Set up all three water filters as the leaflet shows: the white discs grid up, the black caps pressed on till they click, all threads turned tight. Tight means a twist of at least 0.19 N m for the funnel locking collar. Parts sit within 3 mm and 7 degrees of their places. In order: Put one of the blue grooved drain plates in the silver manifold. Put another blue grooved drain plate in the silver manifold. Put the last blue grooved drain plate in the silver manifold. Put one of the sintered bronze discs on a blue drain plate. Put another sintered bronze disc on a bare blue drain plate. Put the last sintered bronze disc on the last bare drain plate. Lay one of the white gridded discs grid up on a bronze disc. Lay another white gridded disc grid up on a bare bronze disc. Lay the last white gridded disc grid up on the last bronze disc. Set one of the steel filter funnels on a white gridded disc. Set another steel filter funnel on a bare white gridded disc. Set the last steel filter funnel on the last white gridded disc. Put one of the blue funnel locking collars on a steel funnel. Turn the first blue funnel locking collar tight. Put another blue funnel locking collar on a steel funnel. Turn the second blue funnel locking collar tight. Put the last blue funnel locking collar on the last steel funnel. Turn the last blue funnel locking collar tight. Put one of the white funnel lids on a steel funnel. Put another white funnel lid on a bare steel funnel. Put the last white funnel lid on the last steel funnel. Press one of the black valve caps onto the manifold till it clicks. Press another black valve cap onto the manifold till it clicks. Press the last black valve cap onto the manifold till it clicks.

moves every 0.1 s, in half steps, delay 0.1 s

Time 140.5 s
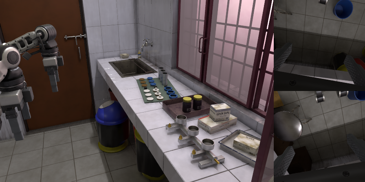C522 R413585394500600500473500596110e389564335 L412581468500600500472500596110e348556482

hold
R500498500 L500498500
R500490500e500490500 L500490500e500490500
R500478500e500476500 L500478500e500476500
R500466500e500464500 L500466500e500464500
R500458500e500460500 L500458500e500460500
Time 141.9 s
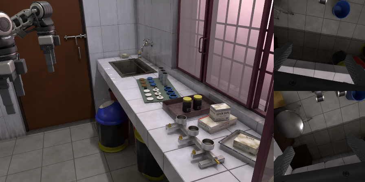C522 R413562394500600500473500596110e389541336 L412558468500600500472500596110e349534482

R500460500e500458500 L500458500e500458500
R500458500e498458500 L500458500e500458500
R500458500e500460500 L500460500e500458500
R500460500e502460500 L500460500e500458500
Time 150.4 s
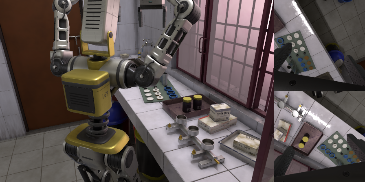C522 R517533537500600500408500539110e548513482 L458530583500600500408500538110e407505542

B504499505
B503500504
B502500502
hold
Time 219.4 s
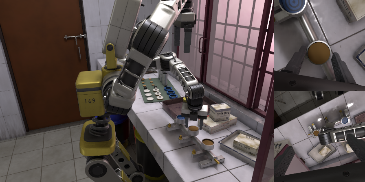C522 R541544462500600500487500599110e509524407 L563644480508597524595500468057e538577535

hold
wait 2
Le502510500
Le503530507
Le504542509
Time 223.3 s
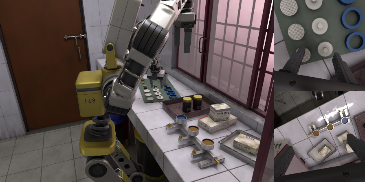C522 R541544462500600500487500599110e509524407 L526643611508597523595500468057e451586620

L471502605
L471502605e461506487
L471502605e470508491
L471502605e480506494
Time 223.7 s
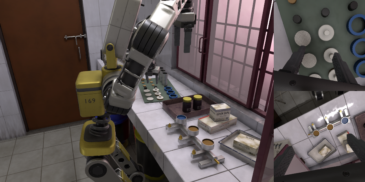C522 R541544461500600500487500599110e509524407 L519644633508597523595500468057e443587618

L471502605
L471504605
L471504605
L471502605
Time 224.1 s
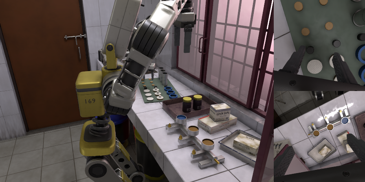C522 R541544462500600500487500599110e509524407 L512645659508597523595500468057e442587618

L473502605
L473502605
L475504604
L476510600
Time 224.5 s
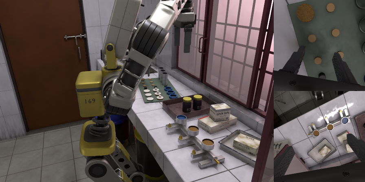C522 R541544462500600500487500599110e509524407 L506645681508597523595500468057e449586620

L477520592
L484526566
L493528538
L499518514
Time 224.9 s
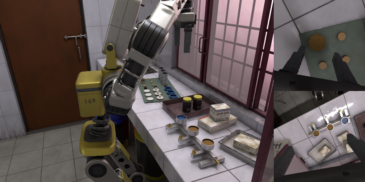C522 R541544462500600500487500599110e509524407 L502650695508597523595500468057e461587622

hold
hold
hold
hold
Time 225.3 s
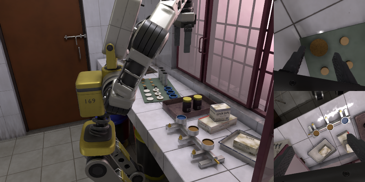C522 R541544462500600500487500599110e509524407 L502651696508597523595500468057e462587622

L502512502
L501524504
L501536504
L501540504
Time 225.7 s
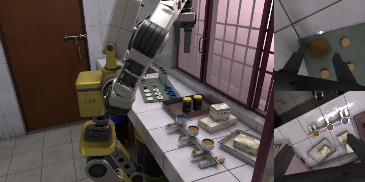C522 R541544462500600500487500599110e509524407 L502657697508597523595500468057e464588622

L503536504
L500526502
L500512500
hold
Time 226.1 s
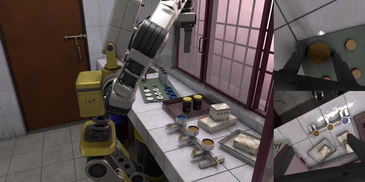C522 R541544462500600500487500599110e509524407 L502661697508597523595500468057e467590622

L500500500
L500500500500500500483
hold
hold
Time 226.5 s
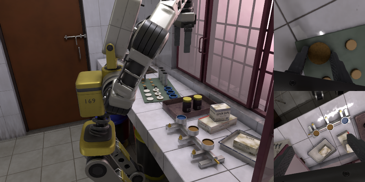C522 R541544462500600500487500599110e509524407 L502661697508597524595500468046e467590622

hold
L500500500500500500494
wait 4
L500500498
hold
hold
hold
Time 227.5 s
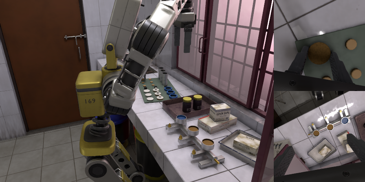C522 R541544462500600500487500599110e509524407 L502661697508597524595500468046e467590622

L500482500
L500460500
L501432496
L503412485
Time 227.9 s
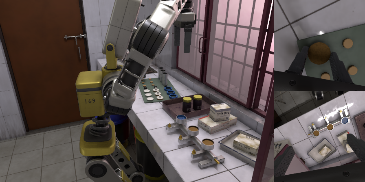C522 R541544462500600500487500599110e509524407 L502653697508597524595500468046e463587622

L510408466
L512416447
L515440440500510500500
L515464440498522500500
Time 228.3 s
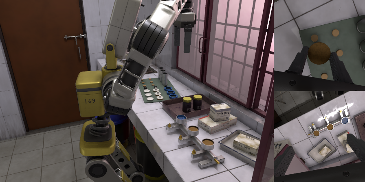C522 R541544461500600500487500599110e509524407 L505635686509597524593500464046e452586620

L517482438498530500500
L520490431498536500500
L525496416498538500500e461506487
L528500399498536500500e465508486
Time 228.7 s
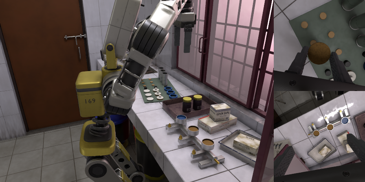C522 R541544462500600500487500599110e509524407 L509633672514597521583500444046e443586618

L530502391498536500500e467508488
L530500391498536500500
L530502391498534500500
L530502391498534500500
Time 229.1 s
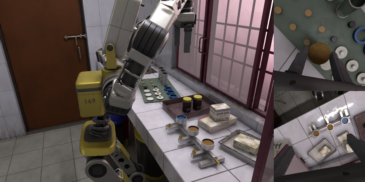C522 R541544462500600500487500599110e509524407 L516633647519597516563501423046e437587616

L530502389498536500500
L528502389498536500500e504504499
L528500391498534500500e511506504
L530500391498534498500e520504506
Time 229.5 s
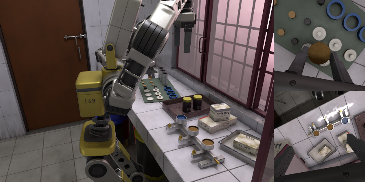C522 R541544462500600500487500599110e509524407 L522633623522597511542501409046e438587616

L530500389498536500500
L528500389500536500500
L528500391500534500500
L528500391498534500500
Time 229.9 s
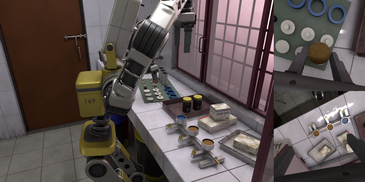C522 R541544462500600500487500599110e509524407 L528633603524597506520501402045e445586619

L528500391498536500500
L528502391498536500500
L528500391500534500500
L528500391500534500500
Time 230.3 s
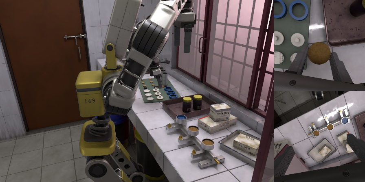C522 R541544462500600500487500599110e509524407 L534633579524597499494501400045e462585622

L526500391498534498500
Re498500500 L526500391498534498500e605488486
L526498391500536500500
L528498391500536500500
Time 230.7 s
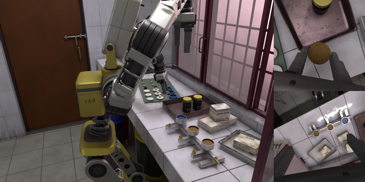C522 R541544462500600500487500599110e509524407 L540633556523597493469501405045e485583619

L526500391498534500500
L526500391498534500500
L526500391500534500500e602492438
L525500396500536498500e589494434
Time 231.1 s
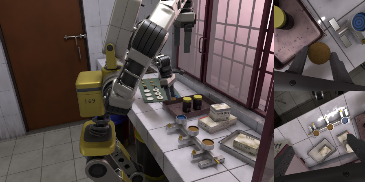C522 R541544462500600500487500599110e509524407 L546633530520597487443500418045e509582607

L521500415498536498500e563496447
L514502434498536500500
L515506438500526500500
L516514434500516500500
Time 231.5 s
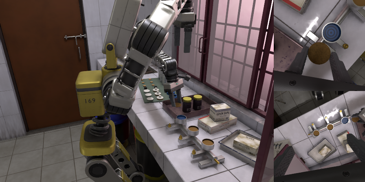C522 R541544462500600500487500599110e509523407 L549634517516597482427500432045e522582596

L514522444
L510528466
L503520485498500498500
hold
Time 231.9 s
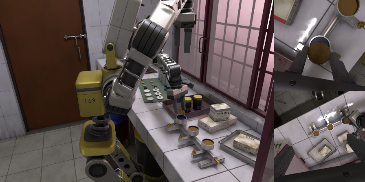C522 R541544462500600500487500599110e509523407 L552639508516597481425500434045e527584589

hold
hold
L505510495
L508520490
